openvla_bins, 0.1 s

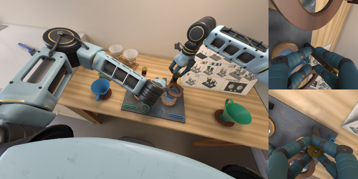R 231 -88 510, 0 53 85, 95 -25 16, 0, tips 19 -10 131, 19 4 129, -19 15 133, -19 -10 131. L 146 -18 507, 41 -13 90, 4 -99 -16, 3, tips 19 10 131, 19 -10 131, -19 -10 132, -19 10 131. Base. Head 12 57. Camera 1341, 0 -54 -84

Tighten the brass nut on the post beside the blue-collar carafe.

127 126 128 128 127 126 18 128 128 128 128 128 128 128 127 128 128 128 129 128 128 128 128 128 128 7 128 128 128 128 128 128 128 128 128 128 128 128 128 128 128 128 128
